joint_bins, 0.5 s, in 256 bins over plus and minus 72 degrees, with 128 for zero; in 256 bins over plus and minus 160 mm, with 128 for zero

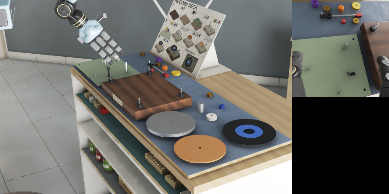R joints -14 60 24 135 42 -62 68, 546 231 125, 63 -6 -77, 4 -99 11, 152, tips 0 -93 176, 30 125 157, 0 91 178, -30 124 157. Torso joints 754. Base. Camera 291 -1661 795, 19 89 -42, 97 -22 -4

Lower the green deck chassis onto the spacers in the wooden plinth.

120 136 131 124 141 111 138 255 128 128 128 128 128 128 128 128 128 128 128 128 129 128 128 128
